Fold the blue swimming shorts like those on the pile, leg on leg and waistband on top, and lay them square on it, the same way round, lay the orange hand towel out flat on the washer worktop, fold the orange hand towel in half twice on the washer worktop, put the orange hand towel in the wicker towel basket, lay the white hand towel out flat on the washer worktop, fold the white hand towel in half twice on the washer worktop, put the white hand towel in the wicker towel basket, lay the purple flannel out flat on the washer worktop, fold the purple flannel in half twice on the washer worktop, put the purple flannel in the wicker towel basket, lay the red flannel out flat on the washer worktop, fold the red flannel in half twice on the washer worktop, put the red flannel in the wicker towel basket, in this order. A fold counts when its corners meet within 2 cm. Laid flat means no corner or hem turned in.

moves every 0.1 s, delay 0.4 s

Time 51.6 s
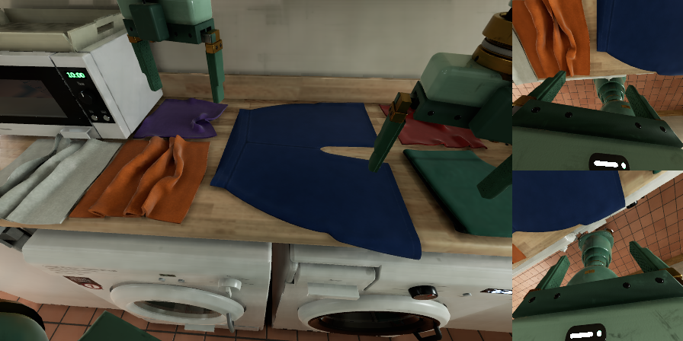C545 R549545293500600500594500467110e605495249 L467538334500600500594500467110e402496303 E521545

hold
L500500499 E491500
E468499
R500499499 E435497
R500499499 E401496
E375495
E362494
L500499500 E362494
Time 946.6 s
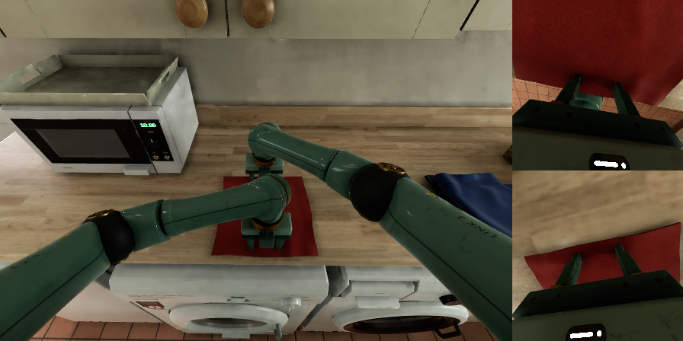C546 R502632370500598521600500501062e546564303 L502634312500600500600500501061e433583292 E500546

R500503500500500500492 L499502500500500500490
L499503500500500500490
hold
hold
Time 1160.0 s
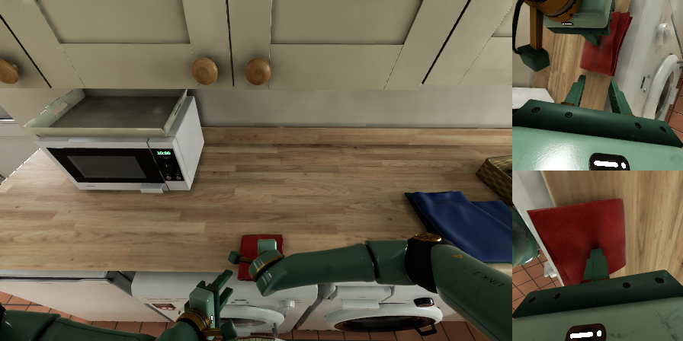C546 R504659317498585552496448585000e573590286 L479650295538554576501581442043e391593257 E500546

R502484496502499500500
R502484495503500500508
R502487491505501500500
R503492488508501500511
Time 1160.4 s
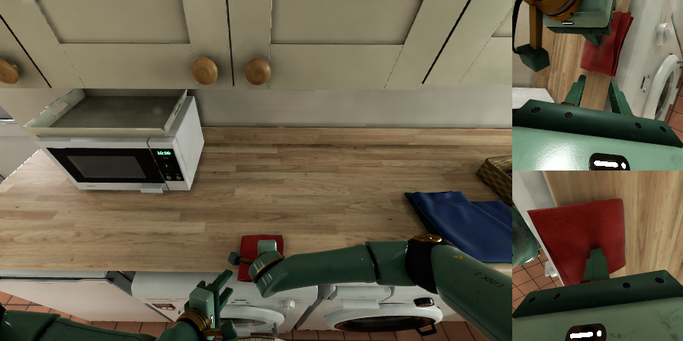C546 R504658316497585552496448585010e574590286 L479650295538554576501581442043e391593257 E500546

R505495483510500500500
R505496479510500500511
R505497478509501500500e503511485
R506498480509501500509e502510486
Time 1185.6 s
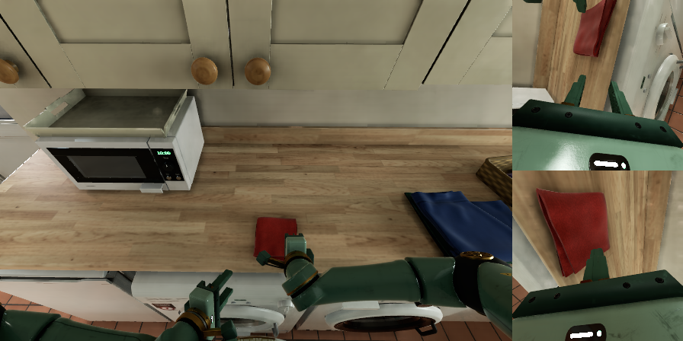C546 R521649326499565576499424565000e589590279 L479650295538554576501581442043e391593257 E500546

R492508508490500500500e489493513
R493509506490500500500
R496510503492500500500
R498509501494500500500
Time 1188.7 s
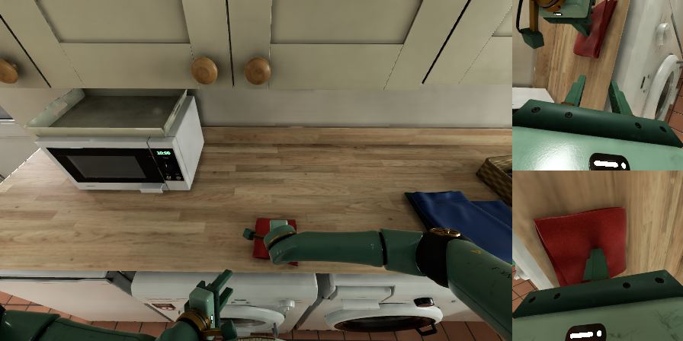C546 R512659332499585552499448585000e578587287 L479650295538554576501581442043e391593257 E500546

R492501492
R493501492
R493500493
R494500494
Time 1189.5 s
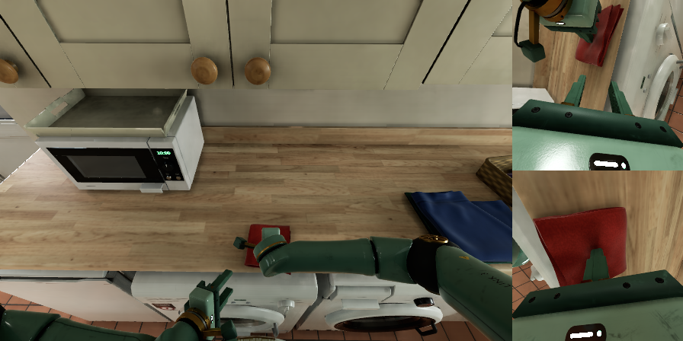C546 R506659326499585552499448585000e574590285 L479650295538554576501581442043e391593257 E500546

hold
hold
R500494499502500501510
R500487499503500501509
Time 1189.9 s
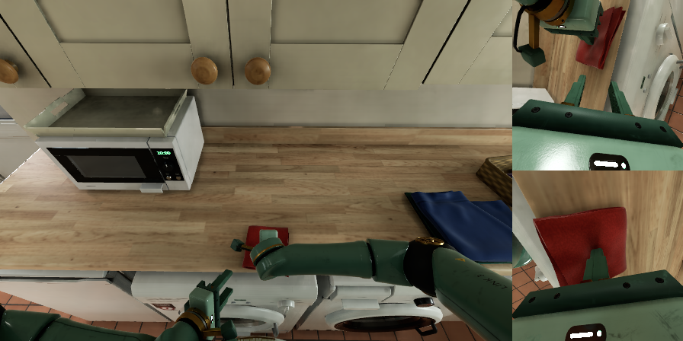C546 R505659324500585552499448585000e573591285 L479650295538554576501581442043e391593257 E500546

R501485498505500500500
R502485497507501498506
R504487492508502497500
R506489489510502497511
R509492485511503497500
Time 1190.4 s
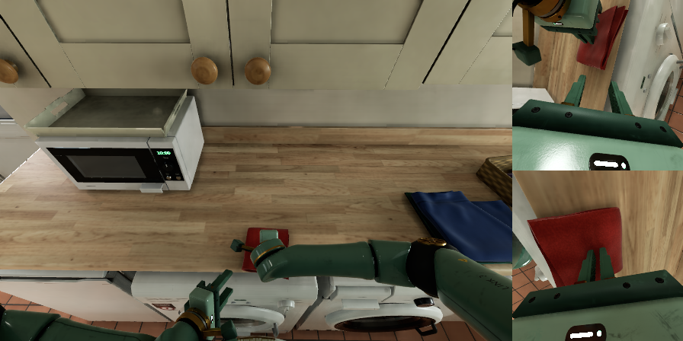C546 R505655324499584555500445584008e575591284 L479650295538553576501581442043e391593257 E500546

R510493483511503496505
R510495482510503496500
R509498483510503497505e500511484
R509501482511504497500e499511483
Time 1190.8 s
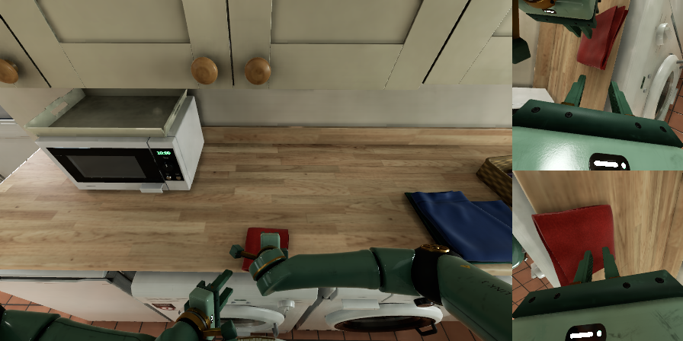C546 R507650320503576565500435576019e576595280 L479650295538553576501581442043e391593257 E500546

R510503481511504497505e499512481
R510505480510503497500e499512480
R510507481510503497504e499511480
R509508484511503498500
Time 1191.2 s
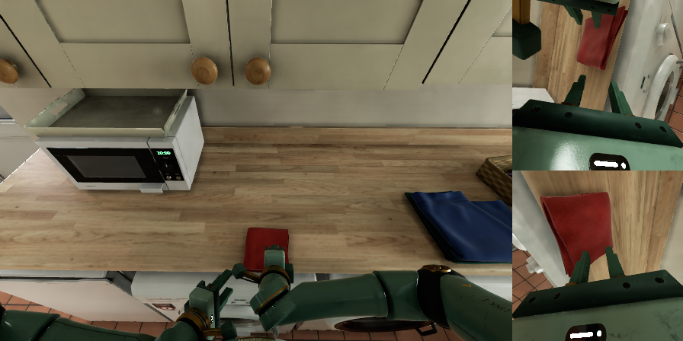C546 R512649313510565575500424565029e576600273 L479650295538554576501581442043e391593257 E500546

R508510488511503498500
R507512492511503498500
R507513494510503499503
R505514496509503499500
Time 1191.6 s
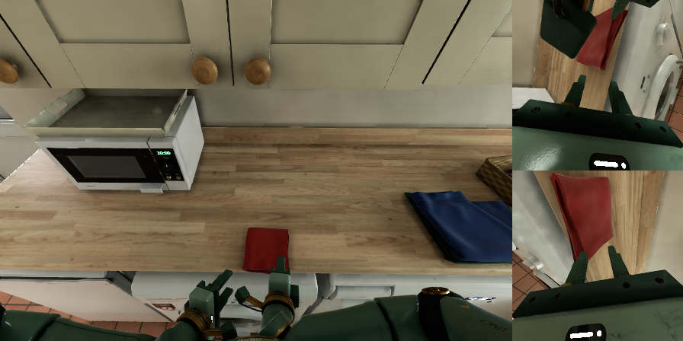C546 R516652305516552584500415553038e576605264 L479650295538554576501581442043e391593257 E500546

R504514497508502499500
R502511498506502499500
R502508499503501499500
R501504500
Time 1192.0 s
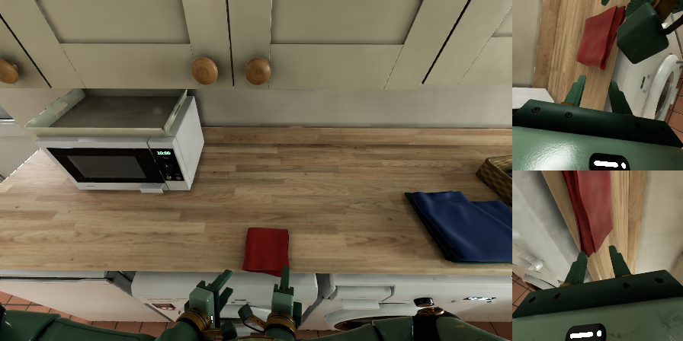C546 R519657302521538590500408539041e572608258 L479650295538554576501581442043e391593257 E500546

R501502500500500500500
hold
hold
R500500500500498501500
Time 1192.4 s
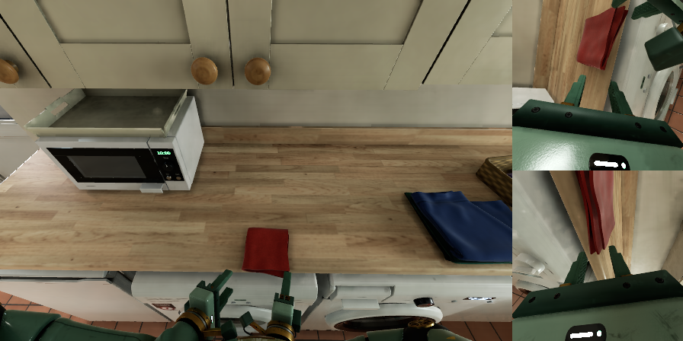C546 R520661301523531592500405532041e569609256 L479650295538554576501581442043e391593257 E500546

R499500500501495502500
R499500501501492503500
R499500502501490503500e511493514
R499500502501489503500
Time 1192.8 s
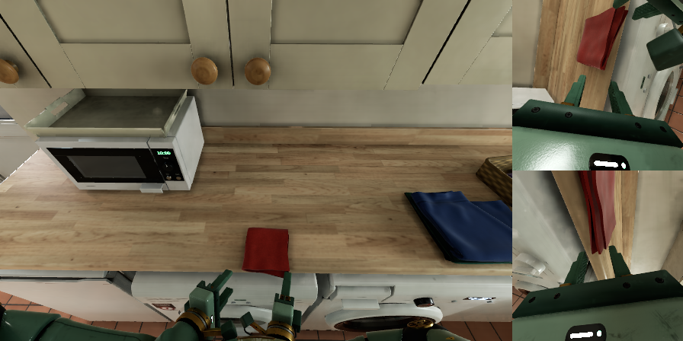C546 R520662301522531592500405532041e570609256 L479650295538553576501581442043e391593257 E500546

R498500502501489504500
R499500502501490503500
R499500502502489503500
R499501503502489503500
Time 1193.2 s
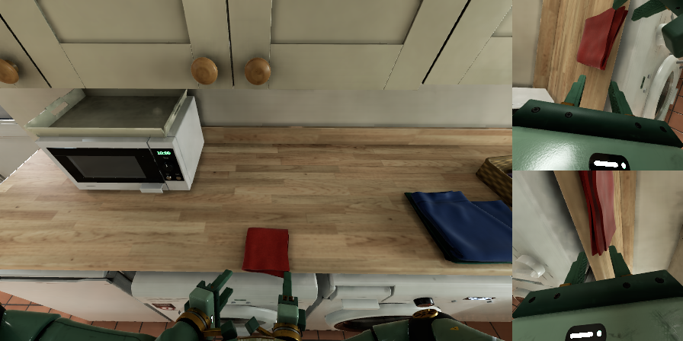C546 R520662302508530595500405530041e574607261 L479650295538553576501581442043e391593257 E500546

R499501503501489503500
R499500504501490503500
R499499505502490503500
R499499507502490503500
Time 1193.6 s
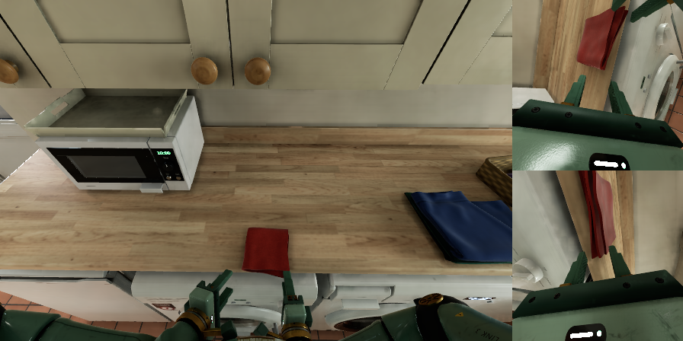C546 R519662303492528596500404528041e578603266 L479650295538553576501581442043e391593257 E500546

R499499507502490502486
R500498505502493501500e506495504
R500497501502496501487
R500497498502498501500
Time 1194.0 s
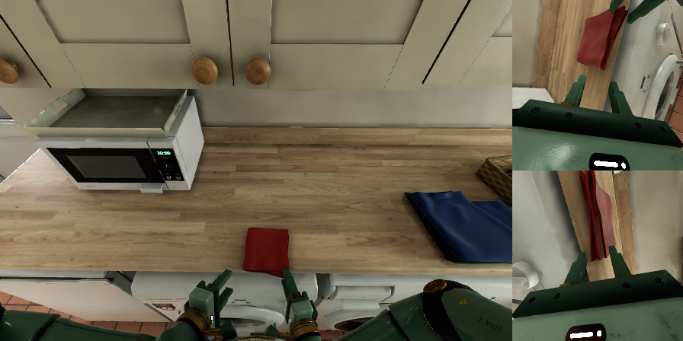C546 R519662305476525594500403526041e581600271 L479650295538553576501581442043e391593257 E500546

R500498497502500500500
hold
hold
hold
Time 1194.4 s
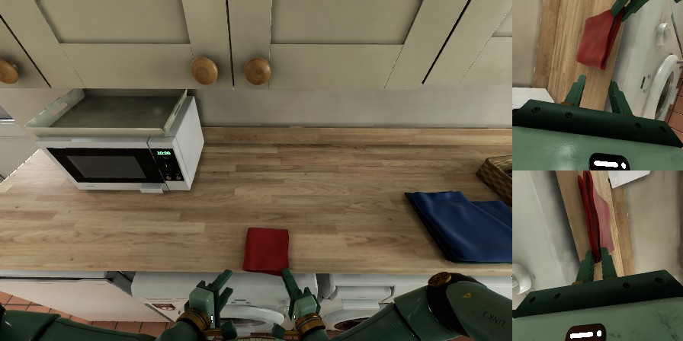C546 R518661306469522593500403523014e582598272 L479650295538553576501581442043e391593257 E500546

hold
R500499498
hold
R501499498
R502500497
R502500497500500500497
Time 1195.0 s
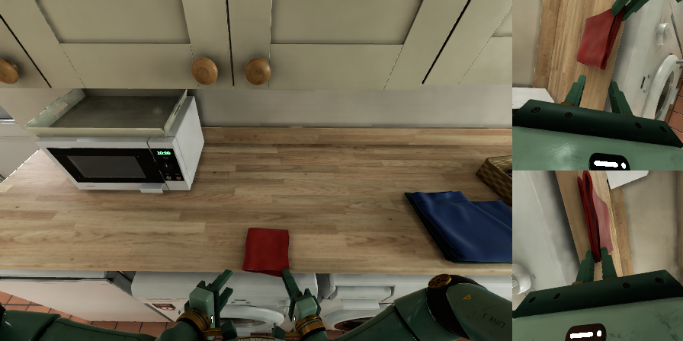C546 R518661305470521593500402522014e582599272 L479650295538554576501581442043e391593257 E500546

R501500498500500500509
R501500498500500500495
hold
R500501499500500500497
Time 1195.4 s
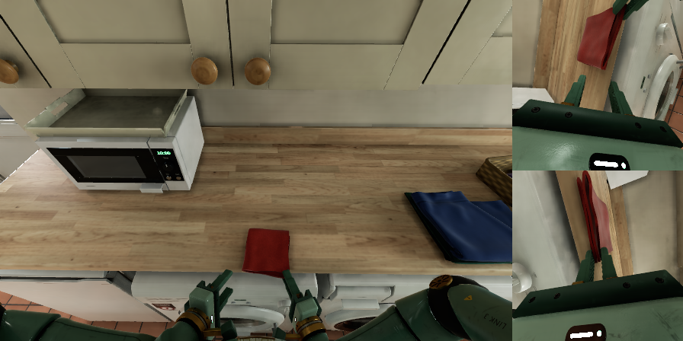C546 R519661304470521593500402522014e583599271 L479650295538554576501581442043e391593257 E500546

R500502499
R500502499
hold
R500501500
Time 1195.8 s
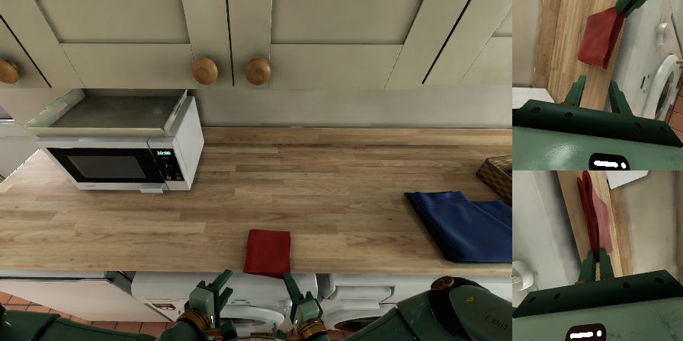C546 R519661304470521593500402522007e583599271 L479650295538553576501581442043e391593257 E500546

hold
hold
hold
R500500497
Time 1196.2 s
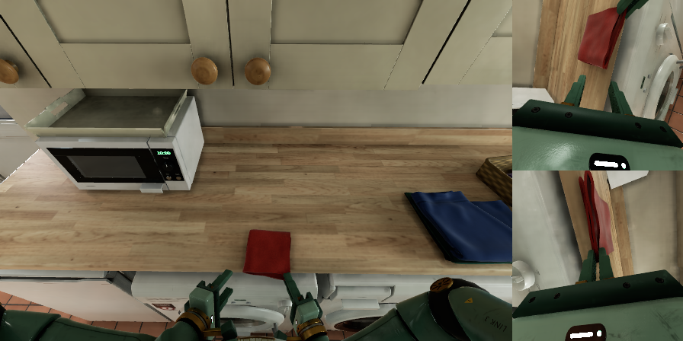C546 R519662304470521593500402522007e583599270 L479650295538553576501581442043e391593257 E500546

R500500495
R500500494
R500500493499500500500
R500500493
R500499494499500500500
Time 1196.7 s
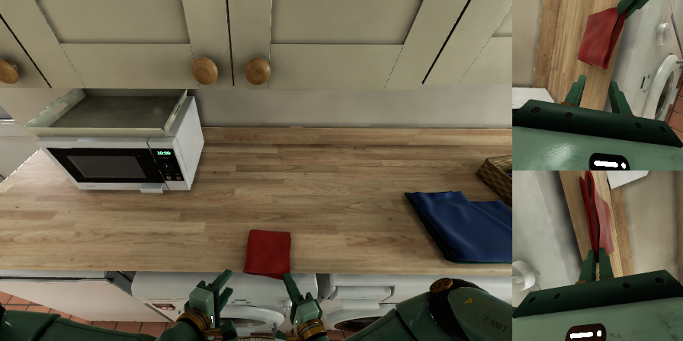C546 R519662303470521593500402522007e583600270 L479650295538554576501581442043e391593257 E500546

R499499496
R500499498
R500498499
R500496500
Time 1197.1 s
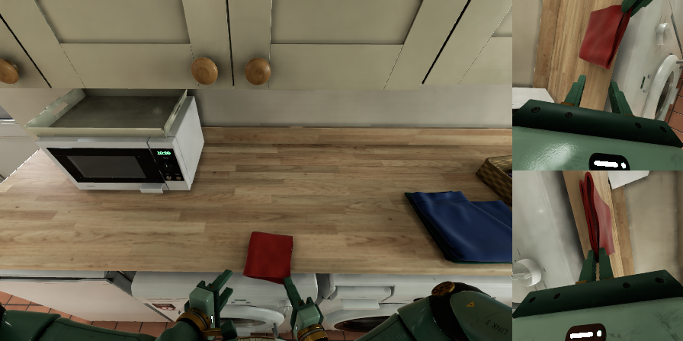C546 R519662300470522593500403523007e583600269 L479650295538553576501581442043e391593257 E500546

R500494500
R500493500
R500494500
R500495500
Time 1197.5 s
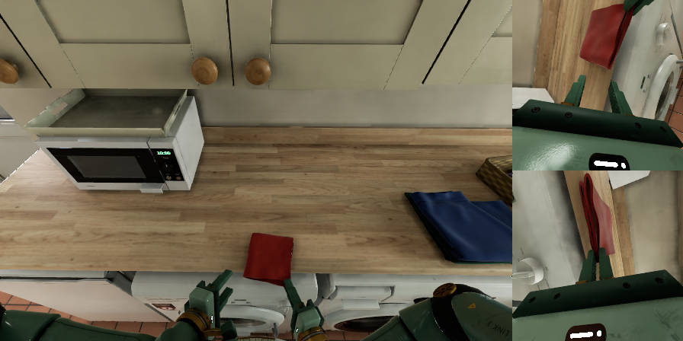C546 R519661299470522593500403523007e584600269 L479650295538553576501581442043e391593257 E500546

R500497502
R500497503
R500498504501499500500e498498505
R500499505502500500500e497498505
